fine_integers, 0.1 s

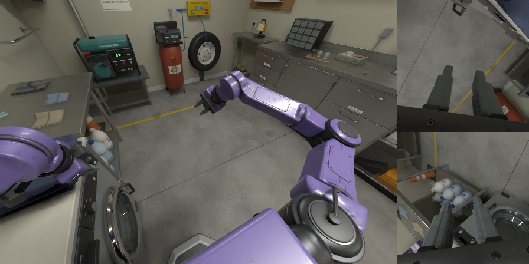R 575 -262 168, 60 30 -75, -67 -33 -67, 30. L 462 180 167, 47 0 -88, 81 40 42, 30. Base. Head -26 46. Camera 123 -35 533, 63 -30 -72, -43 -90 0
57524,-26194,16829,-21010,13094,-4961,3040,46210,17954,16663,14834,22690,3608,3030,0,0,0,-4491,7992

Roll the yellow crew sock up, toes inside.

57544,-26196,16819,-21012,13095,-4959,3041,46236,17954,16658,14835,22691,3607,3030,-6045,0,0,-4483,7989
